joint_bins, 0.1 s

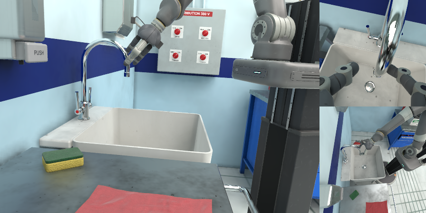R joints 84 20 55 131 -1 2 63, 551 -245 582, 61 -10 -79, -16 -99 0, 53, tips 0 -39 176, 30 122 159, 0 37 178, -30 122 159. Torso joints 887. Camera 697 800 620, -27 -94 -21, -96 26 6

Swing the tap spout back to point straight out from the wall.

127 127 127 128 129 127 129 86 128 128 128 128 128 128 128 128 128 128 128 128 128
